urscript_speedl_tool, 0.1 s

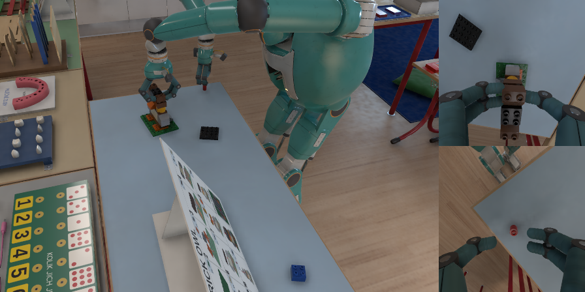R -35 764 1285, -1 100 0, -22 0 -98, 44, tips 0 -31 129, 12 30 130, -12 30 130. L -174 683 1022, -1 100 -1, -87 -2 -50, 26, tips 0 24 129, 12 -19 130, -12 -19 130. Base. Camera 804, 2 65 76, 100 -3 0

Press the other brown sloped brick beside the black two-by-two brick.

speedl(in_tool([0.000, 0.000, 0.000, 0.00, 0.00, 0.00]), a=5) # right
rq_move(166) # right
set_thumb([0.000, 0.000, 0.000]) # right
set_index([0.000, 0.000, 0.000]) # right
set_middle([0.000, 0.000, 0.000]) # right
speedl(in_tool([0.000, 0.000, 0.000, 0.00, 0.00, 0.00]), a=5) # left
rq_move(233) # left
set_thumb([0.000, 0.000, 0.000]) # left
set_index([0.000, 0.000, 0.000]) # left
set_middle([0.000, 0.000, 0.000]) # left
set_base([0.000, 0.000, 0.00])
